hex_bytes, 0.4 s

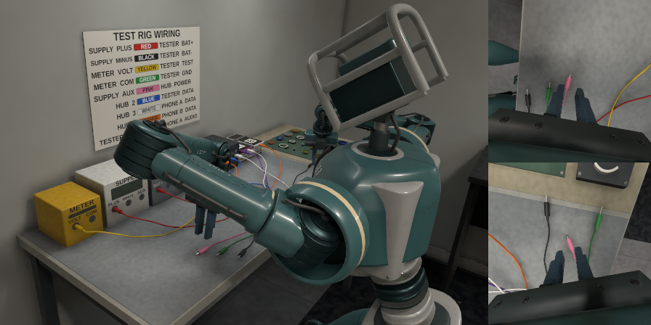R 295 551 1369, 3 99 17, 98 1 -21, 21. L -78 552 872, -10 99 -13, -79 0 61, 21. Base. Camera 611, 2 38 92, 100 -4 0

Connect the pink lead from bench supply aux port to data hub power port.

7F38159CC8387F9695CF67D87E39D27F6803852CE3800800800
